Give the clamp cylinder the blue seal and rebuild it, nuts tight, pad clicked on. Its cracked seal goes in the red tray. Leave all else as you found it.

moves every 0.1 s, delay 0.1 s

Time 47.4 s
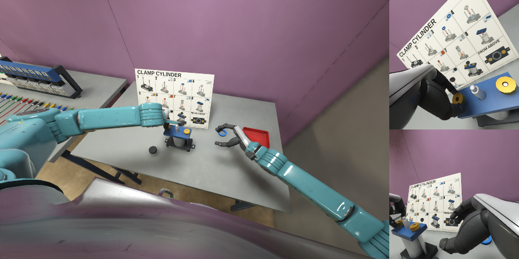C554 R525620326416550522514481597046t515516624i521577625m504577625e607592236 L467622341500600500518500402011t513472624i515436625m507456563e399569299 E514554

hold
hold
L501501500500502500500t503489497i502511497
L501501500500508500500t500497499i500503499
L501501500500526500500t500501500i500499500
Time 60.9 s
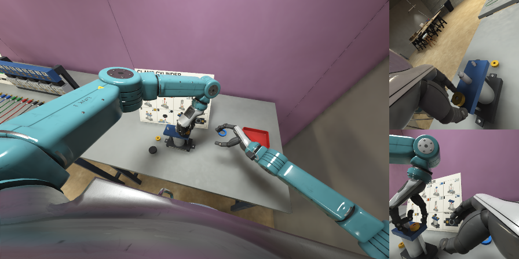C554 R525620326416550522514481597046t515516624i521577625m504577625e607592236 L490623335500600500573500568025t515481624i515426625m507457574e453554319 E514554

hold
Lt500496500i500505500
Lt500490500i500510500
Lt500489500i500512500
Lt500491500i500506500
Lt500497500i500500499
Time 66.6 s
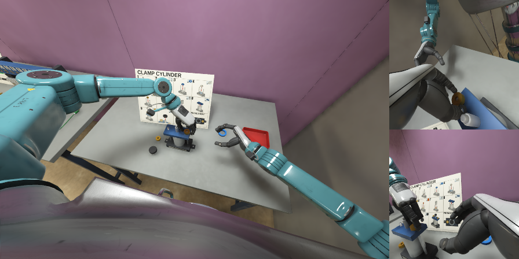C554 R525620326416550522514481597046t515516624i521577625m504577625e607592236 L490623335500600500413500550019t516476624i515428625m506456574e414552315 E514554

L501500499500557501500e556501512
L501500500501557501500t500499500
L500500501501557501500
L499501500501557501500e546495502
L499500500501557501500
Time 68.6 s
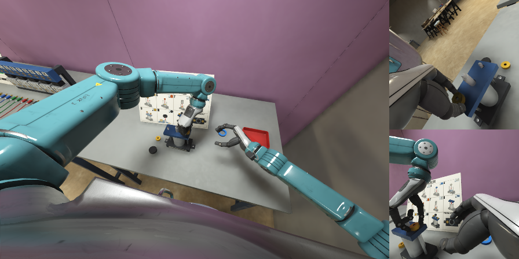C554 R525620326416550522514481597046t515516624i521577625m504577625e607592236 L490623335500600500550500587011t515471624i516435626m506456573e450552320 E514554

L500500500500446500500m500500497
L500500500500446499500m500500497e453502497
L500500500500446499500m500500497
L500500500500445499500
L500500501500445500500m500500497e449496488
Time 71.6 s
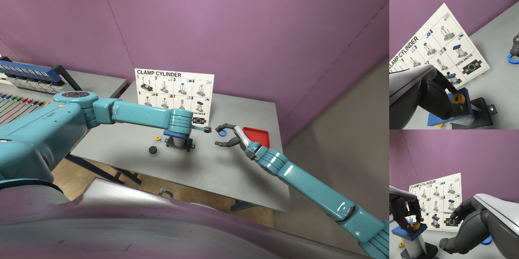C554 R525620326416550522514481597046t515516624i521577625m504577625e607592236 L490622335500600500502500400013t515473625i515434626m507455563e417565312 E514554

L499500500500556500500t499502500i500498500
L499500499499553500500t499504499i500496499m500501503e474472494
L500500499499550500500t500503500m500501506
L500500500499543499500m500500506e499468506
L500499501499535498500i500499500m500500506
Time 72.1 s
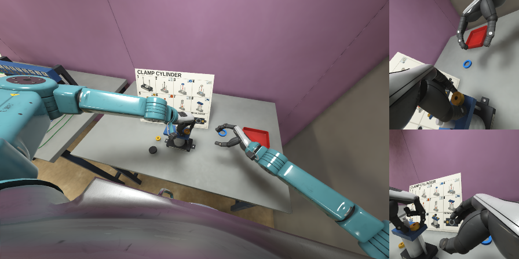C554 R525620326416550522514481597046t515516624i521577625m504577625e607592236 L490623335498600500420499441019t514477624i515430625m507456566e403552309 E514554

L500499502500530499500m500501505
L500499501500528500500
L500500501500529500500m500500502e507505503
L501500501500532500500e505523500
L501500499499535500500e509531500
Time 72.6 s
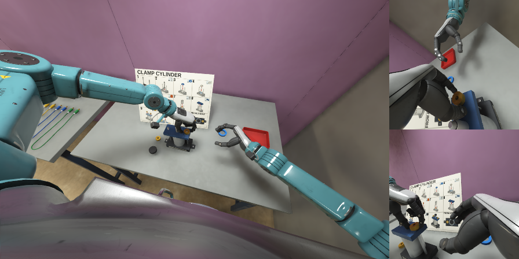C554 R525620326416550522514481597046t515516624i521577625m504577625e607592236 L490623335499600500400499494019t515477625i515429625m507457573e406543313 E514554

L500500499499540500500
L500500500500548500500
L500500500500554500500
L500500500500556500500e550504514
L500500500500557500500
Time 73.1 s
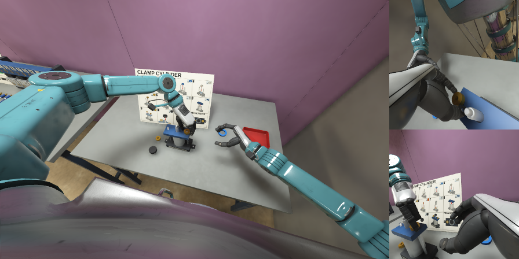C554 R525620326416550522514481597046t515516624i521577625m504577625e607592236 L490623335500600500425500567019t515477625i515429625m507456574e418554316 E514554

L501500500500557500500e556497509
L501500500501557501500e553492506
L500500501502557501500
L499500501501557501500e539492500
L499500501501557501500
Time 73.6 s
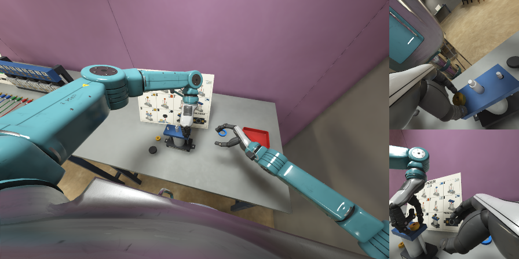C554 R525620326416550522514481597046t515516624i521577625m504577625e607592236 L490623335501600499519500598019t515477625i515429625m507456574e444553320 E514554

L499500502502546501500
L500500502502525501500
hold
hold
hold
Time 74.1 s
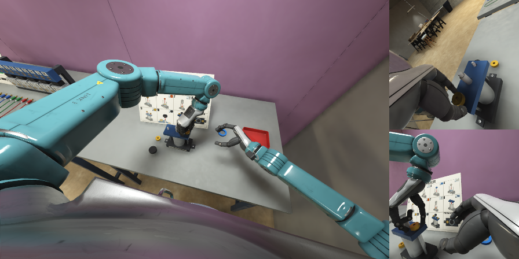C554 R525620326416550522514481597046t515516624i521577625m504577625e607592236 L490622335500600500573500568019t515477625i515429625m507456574e453550320 E514554

L500500500500499500500t500497500i500501501
L499500500500498500500t500494500i500507501
L499500500500496500500t500494500i500505500
L500500500500495500500t500494500i500507500
L500500500500491500500t500497499i500505499
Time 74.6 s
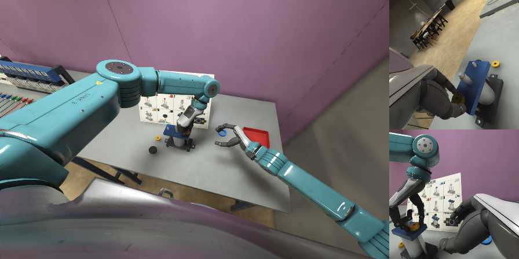C554 R525620326416550522514481597046t515516624i521577625m504577625e607592236 L490622335500600500571500571012t515473625i515433626m507456574e453550320 E514554

L500500499500483500500t501491497i501511497m500500498e495500500
L500500499500468500500t502486496i503516495m500500497
L500500500500454500500t502484495m500500497
L500500500500447500500t502483495i502516495m500500497e468505501
L500500500500446500500m500500497
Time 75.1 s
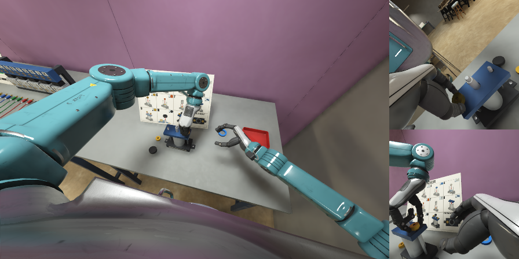C554 R525620326416550522514481597046t515516624i521577625m504577625e607592236 L490623335500600500523500597010t514471624i516436626m507456571e447553320 E514554

L500500500500446499500m500500497e453501498
L500500500500446499500m500500497
L500499501500446500500
L500500501500445500500m500500497e450496488
L499500501500445499500
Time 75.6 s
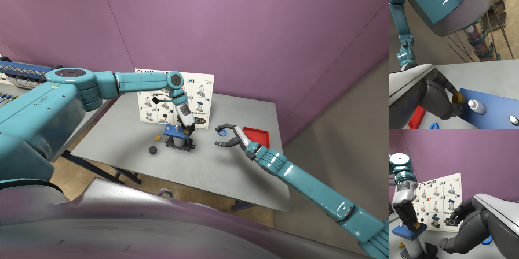C554 R525620326416550522514481597046t515516624i521577625m504577625e607592236 L490623335499600500432499573010t514471624i515436625m507456566e424553318 E514554

L499500501501447499500m500500497e460487487
L499500501501455499500e472481491
L499500501501464499500
L499500501500468500500
L499500500500469500500m500499499e490495495
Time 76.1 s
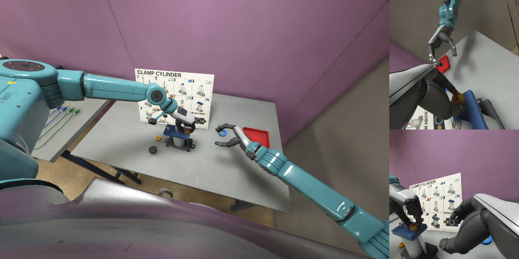C554 R525620326416550522514481597046t515516624i521577625m504577625e607592236 L490623335500600500400500499010t515471624i515436626m507456563e406546313 E514554

L499500500500470500500
L499500500501470500500
L499501500501468500500
L499501500500461501500
L499500500500454501500
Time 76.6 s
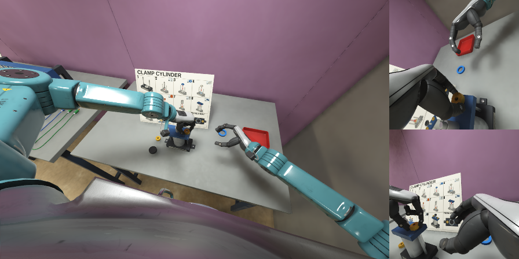C554 R525620326416550522514481597046t515516624i521577625m504577625e607592236 L490623335500600499417500445010t515471624i515435626m507455562e402549309 E514554

L500500500501449500500
L500500500501446500500e530526508
L499500500501445501500
L500500500501447501500
L500500500501463501500e534515506
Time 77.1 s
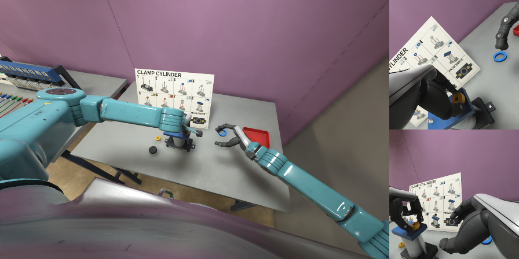C554 R525620326416550522514481597046t515516624i521577625m504577625e607592236 L490622335501600500496500400010t515471624i515436626m507455562e413563311 E514554

L499500500500484501500
hold
hold
L500500500500502501500t502487497i502514496
L500500500500507501500t501494499i501506499
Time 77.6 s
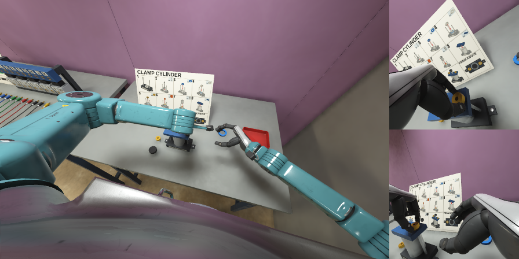C554 R525620326416550522514481597046t515516624i521577625m504577625e607592236 L490622335500600500519500402010t515471624i515436626m507455562e421566313 E514554

L499500500500526500500t500501500i500499500
L499500500500545500500
L499501499500555500500t499501500i500498500e458474491
L500500499500556500500t499502500i500498500
L500500499499553499500t499504500i500496500m500500501
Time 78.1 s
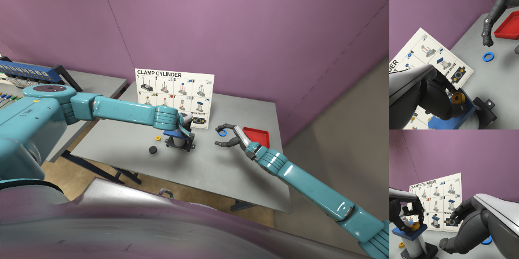C554 R525620326416550522514481597046t515516624i521577625m504577625e607592236 L490623335499600500455500411014t515473625i515432626m507455562e409560311 E514554

L501500499499550499500i501496500m500501505e487470500
L500500500499544499500m500502507
L500499501500535499500i500499500m499501509
L500499501500530499500
L500499501500528500500m500499504
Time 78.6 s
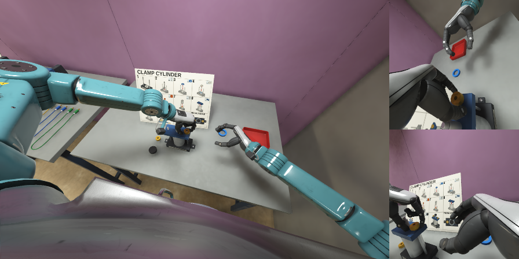C554 R525620326416550522514481597046t515516624i521577625m504577625e607592236 L490623334499600500405500469019t515477625i515428626m506457571e403545311 E514554

L501499502500529500500m500500502
L501500501499533500500e507522501
L501500499499535500500m500500501e509532500
L500500499499540500500
L500500500500548500500
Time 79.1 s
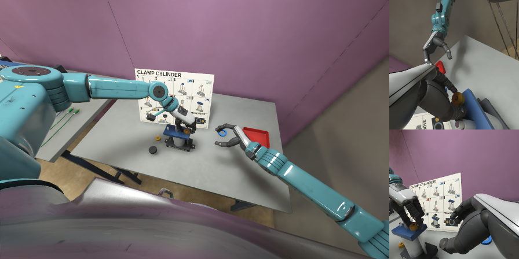C554 R525620326416550522514481597046t515516624i521577625m504577625e607592236 L490622335499600500403499526019t515477625i515428626m506457574e408549313 E514554

L500500500500554499500
L500500500500556499500e550505514
L500501500500557500500
L501500500501557501500
L501500500501557501500e553492506
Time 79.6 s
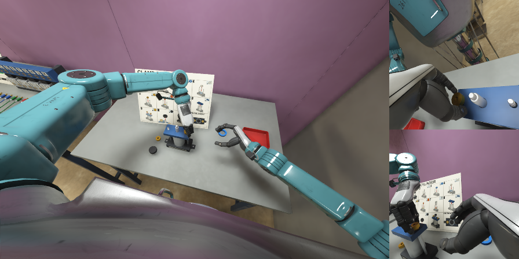C554 R525620326416550522514481597046t515516624i521577625m504577625e607592236 L490623335501600499468501595019t515477625i515428626m506457574e429555319 E514554

L500500501501557501500
L499500502502557501500e540490501
L499500501502557501500
L499499501502546501500
L500500501501524501500
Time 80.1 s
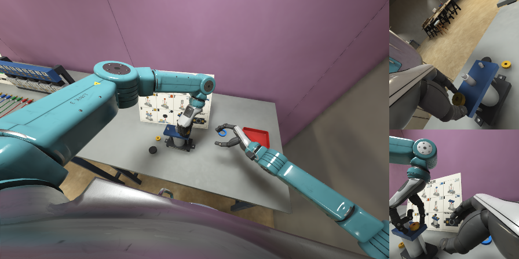C554 R525620326416550522514481597046t515516624i521577625m504577625e607592236 L490623335501600499564500577019t515477625i515428626m506457574e451551320 E514554

L500500501501508501500
hold
hold
L500500501500498500500t500497500i500504500
L500500501500497500500t500494500i500507500
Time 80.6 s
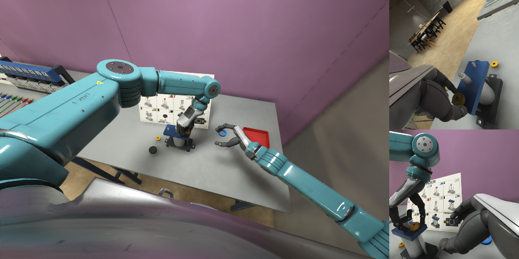C554 R525620326416550522514481597046t515516624i521577625m504577625e607592236 L490622335500600500573500568019t515477625i515428626m506457574e453550320 E514554

L500500500500496500500i500507500
L500500500500495500500t500495500i500507500
L500500500500491500500t500499499i500504499
L500500500500484500500t501493498i501509497m500500499
L500500500500468500500t502487496i502514495m500500497e489502501
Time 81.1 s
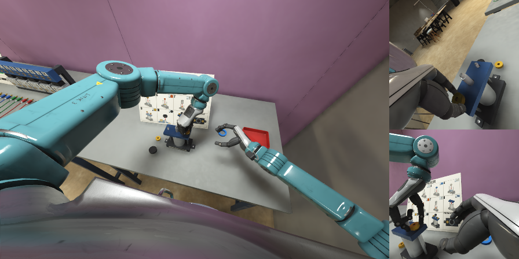C554 R525620326416550522514481597046t515516624i521577625m504577625e607592236 L490622335500600500565500576012t515473624i515435626m506457574e452551320 E514554

L501500501500454500500t502484496i503516495
L501500501500447500500m500500497
L500500501500446499500t502485496m500500497e459503500
L500500501500445499500i502516495m500500497
L500500501500445500500m500500497
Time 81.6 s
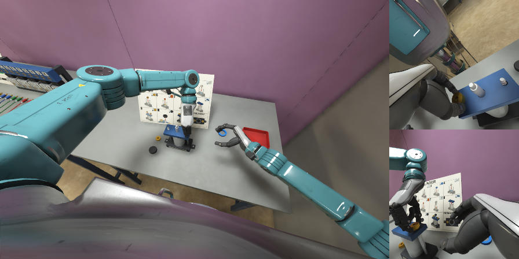C554 R525620326416550522514481597046t515516624i521577625m504577625e607592236 L490623335500600500485500599010t515471624i516436626m507456569e440553320 E514554

L500500501500445500500e447498491
L499500501500445500500m500500497
L499500501501445499500
L499500501501447499500m500500497e460487487
L499500501500455499500
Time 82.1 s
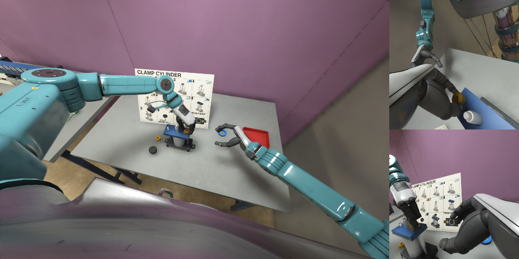C554 R525620326416550522514481597046t515516624i521577625m504577625e607592236 L490622335499600500409499541010t515471624i516436626m507456565e414552315 E514554

L499500501500464499500e484482495
L499501500501469500500m500499499
L499501500501470500500e491493496
L499501499500470499500
L499500500500469499500
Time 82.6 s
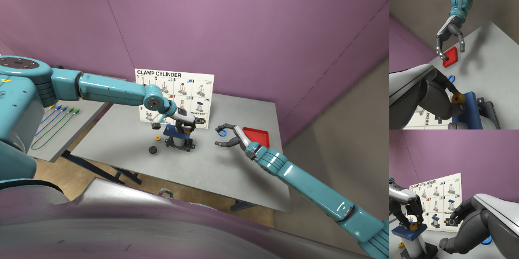C554 R525620326416550522514481597046t515516624i521577625m504577625e607592236 L490622335499600500402499478010t515471624i516436626m507455563e405544312 E514554

L500501500500468500500
L500501500500462501500
L500500500500455500500t503485496
L500500500501449500500
L500500500501446500500e529525508
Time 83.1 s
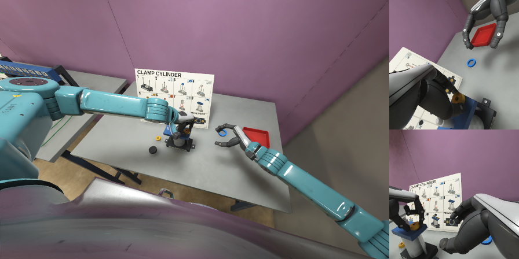C554 R525620326416550522514481597046t515516624i521577625m504577625e607592236 L490622335500600499439499421010t515471624i516436626m507455563e403554309 E514554

L500500500501445500500
L501500500500446500500
L501500500500461501500
L500500500500483501500e518505503
hold
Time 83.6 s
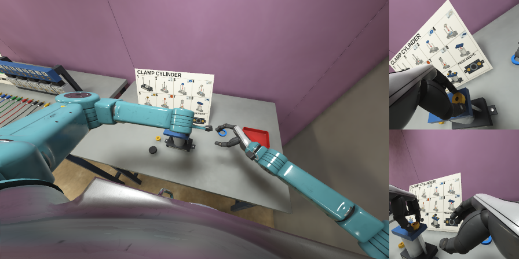C554 R525620326416550522514481597046t515516624i521577625m504577625e607592236 L490622335500600500518500402011t515472624i516436626m507455563e420567313 E514554

hold
hold
L501500500500502500500t502490497i500510497
L500500500500507500500t500498499i500502499
L500501500500525500500t500501500i500499500
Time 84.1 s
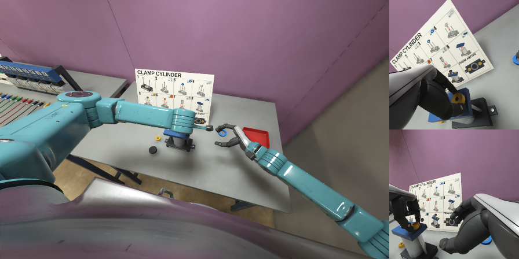C554 R525620326416550522514481597046t515516624i521577625m504577625e607592236 L490622335500600500517500401011t515472624i515436625m507455563e421566313 E514554

L500501500500544500500t500501500i501499500e463480494
L499500499500555500500t500501500i501498500
L499500499499556500500t500502500i501498500
L500500499499553500500t499504500i500495500m500501503e474474494
L500500499499550499500t499503500m500500506e488468501
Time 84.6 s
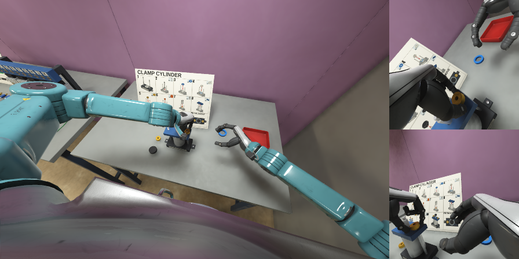C554 R525620326416550522514481597046t515516624i521577625m504577625e607592236 L490623335499600500439499421016t516475624i516433626m507455563e406557310 E514554

L500500500500544499500i499497500m500501507
L500499502500535499500m500500506
L500499501499529499500i499500500m500500505
L500499501499528500500
L500500501500530500500e507507503
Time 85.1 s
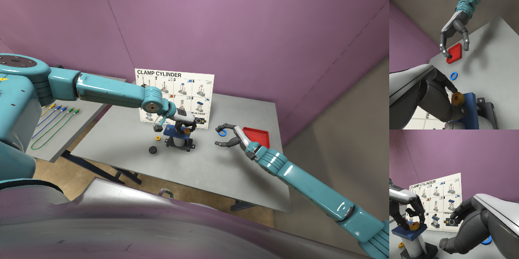C554 R525620326416550522514481597046t515516624i521577625m504577625e607592236 L490622335500600500402500478020t515477624i515429626m507456573e404543312 E514554

L500500500500533500500e506525500
L500500499500535500500m499500501
L500500500500540499500
L500500500500548500500m500500501
L500501500499554500500
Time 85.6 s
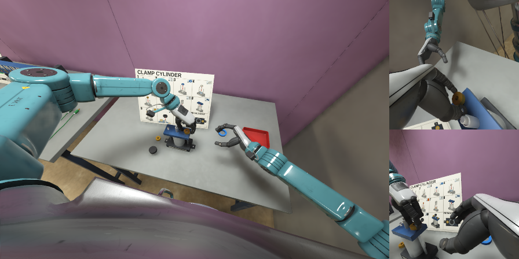C554 R525620326416550522514481597046t515516624i521577625m504577625e607592236 L490622335500600500409500542019t515477624i515429626m506456574e410551314 E514554

L501500500500556500500
L501500500500556500500e554501512
L500500500501557501500
L500500501501557501500e553492505
L500500501501557501500
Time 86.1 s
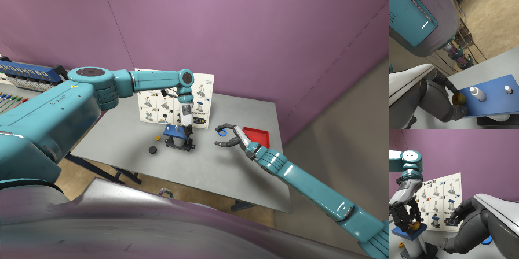C554 R525620326416550522514481597046t515516624i521577625m504577625e607592236 L490622335501600499488501599020t515477624i515429626m507456574e435554320 E514554

L500500501501557501500
L499501500502557501500e530491500
L499500501502546501500
L500499502501525501500
L500500501
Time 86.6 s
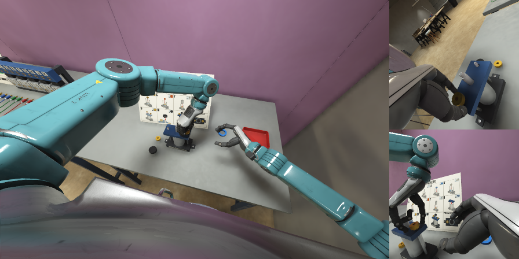C554 R525620326416550522514481597046t515516624i521577625m504577625e607592236 L490622335501600499571500570020t515477624i515429626m507456574e452550320 E514554

hold
hold
L500500500501499500500t500498500i500503500
L500499500500498500500t500495500i500506500
L500499500500496500500i500506500
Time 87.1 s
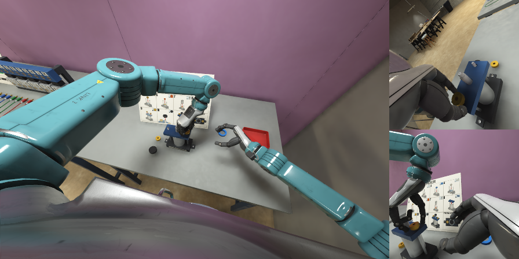C554 R525620326416550522514481597046t515516624i521577625m504577625e607592236 L490622335500600500573500569018t515476624i515430626m507456574e453550320 E514554

L500500500500495500500t500495500i500506500
L500500500500491500500t500496500i500502500
L500500500500483500500t500500499i500503499
L500501500500468500500t501494499i501509498m500500499
L500501500500454500500t502488497i502514496m500500497e478504501
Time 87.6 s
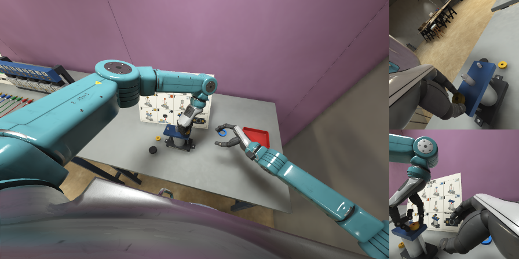C554 R525620326416550522514481597046t515516624i521577625m504577625e607592236 L490622335500600500557500582012t515473624i515434626m507456574e452551320 E514554

L500500500500447500500t502485496i503517495
L500500501500446500500t502485496m500500497
L500500501500446499500t502484496i502517495m500500497e453502498
L499500500500446499500t502485496m500500497
L499500500500445500500m500500497
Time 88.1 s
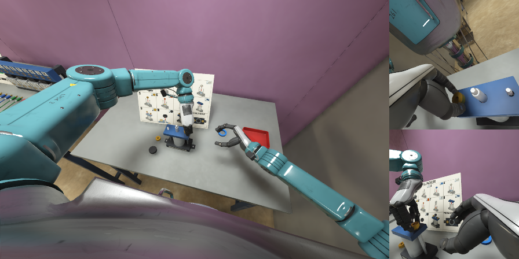C554 R525620326416550522514481597046t515516624i521577625m504577625e607592236 L490622335500600500465500594010t515471624i516436626m507456570e435553320 E514554

L500501501500445500500e450495488
L499501501500445499500m500500497
L499500501501447499500
L499501500501456499500m500500497e473483491
L499501500500465499500
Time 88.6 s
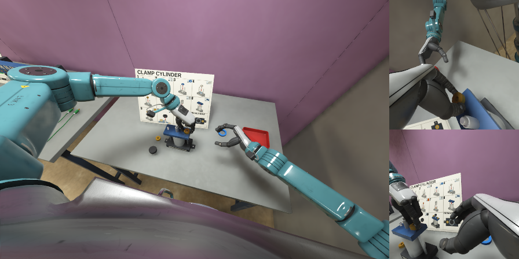C554 R525620326416550522514481597046t515516624i521577625m504577625e607592236 L490622335499600500403499524010t515471624i515436626m507456566e410550314 E514554

L499501500500469500500m500499498
L499501500500470500500e491492496
L499501499500470500500
L499501499500470500500
L500501499500469500500
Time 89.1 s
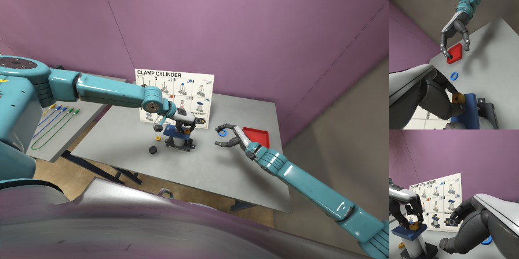C554 R525620326416550522514481597046t515516624i521577625m504577625e607592236 L490622335500600500405500468010t515471624i515436626m507455564e404544311 E514554

L499501500500463500500
L499501500500456500500
L500501500501450500500
L500501500501446500500e529526508
L500501500500445500500
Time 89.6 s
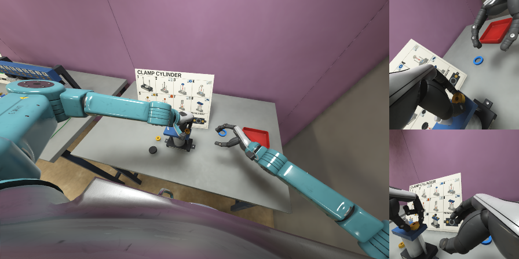C554 R525620326416550522514481597046t515516624i521577625m504577625e607592236 L490622335500600500454500411010t515471624i515436626m507455563e405556310 E514554

L500501500500445501500
L500500499500459501500
L500500499500480501500
L500501499
hold
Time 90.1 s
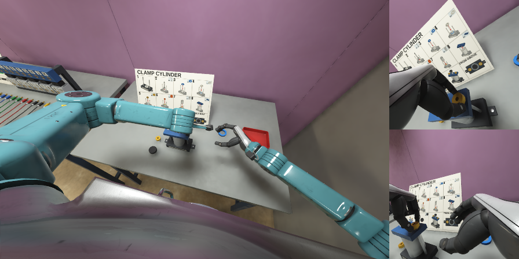C554 R525620326416550522514481597046t515516624i521577625m504577625e607592236 L490622335501600500519500402011t515472624i515436626m507455563e421566313 E514554

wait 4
L500501499
hold
hold
L500491499e501493503
L499480500500501500500e499487505
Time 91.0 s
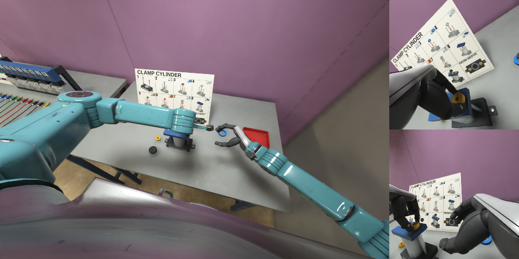C554 R525620326416550522514481597046t515516624i521577625m504577625e607592236 L490622335500600500519500402011t515471624i515436626m507455563e422566313 E514554

L493468501500502500500
L483463504500503500500
L467474508500504500500
L452490512500504501500
L445498513500504500500e444484473
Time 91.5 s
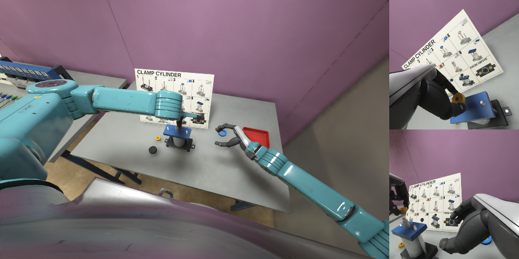C554 R525620326416550522514481597046t515516624i521577625m504577625e607592236 L480608337500600500514500401011t515472624i515436626m507455563e412558313 E514554

L444500513500504500500e445481468
L445500513500504500500
L445501514500504500500
L445505513500504500500
L448512512500505500500
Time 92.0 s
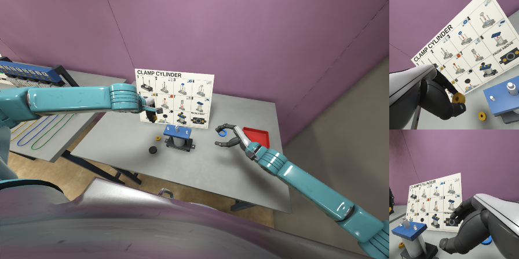C554 R525620326416550522514481597046t515516624i521577625m504577625e607592236 L450609344500600500507500400011t515472624i515436626m507455563e386549296 E514554

L460528509500505500500
L474543506500505500500
L488553503500505500500
L496556501500504500500
L500555500500503500500e512520511
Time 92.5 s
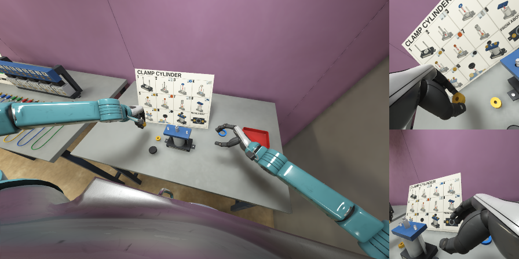C554 R525620326416550522514481597046t515516624i521577625m504577625e607592236 L435628347500600500497500400011t515472624i515436626m507455563e378549285 E514554

L501553500500503500500e513520511
L501544500501502500500e512520508
L501535499e511518506
L501525499
L500516500
